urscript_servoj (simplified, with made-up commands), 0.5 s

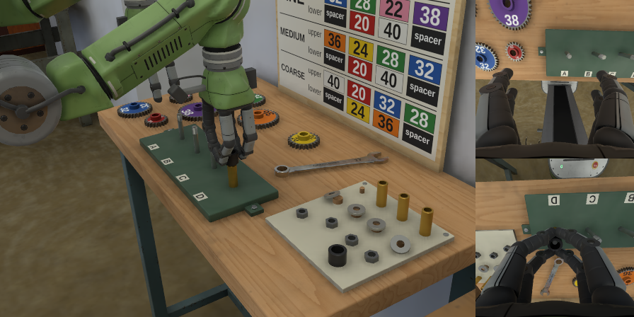R joints -2 -27 57 82 121 146 34, 416 -186 79, 0 0 -100, 0 100 0, 0, tips 19 -4 147, 18 7 147, -18 6 147, -18 -6 147. L joints -23 -42 87 67 122 146 -126, 382 70 137, 0 0 -100, 0 -100 0, 126, tips 18 74 147, 18 -74 147, -18 -74 147, -18 74 147. Torso joints 792. Base. Camera 92 -864 466, 39 79 -47, 88 -47 -7
right: servoj([-0.0352, -0.4736, 0.9933, 1.4340, 2.1173, 2.5491, 0.5863])
right: rq_move(255)
right: set_thumb([0.019, -0.004, 0.147])
right: set_index([0.018, 0.007, 0.147])
right: set_middle([-0.018, 0.006, 0.147])
right: set_ring([-0.018, -0.006, 0.147])
left: servoj([-0.3992, -0.7407, 1.5188, 1.1713, 2.1214, 2.5459, -2.1917])
left: rq_move(0)
left: set_thumb([0.018, 0.074, 0.147])
left: set_index([0.018, -0.074, 0.147])
left: set_middle([-0.018, -0.074, 0.147])
left: set_ring([-0.018, 0.074, 0.147])
set_torso([0.792])
set_base([0.000, 0.000, 0.0000])

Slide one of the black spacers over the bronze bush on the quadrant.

right: servoj([-0.0348, -0.4609, 0.9626, 1.4401, 2.1374, 2.5234, 0.6062])
right: set_thumb([0.018, 0.003, 0.143])
right: set_index([0.018, -0.003, 0.143])
right: set_middle([-0.018, -0.004, 0.143])
right: set_ring([-0.018, 0.004, 0.143])
set_base([0.000, 0.000, -0.0002])
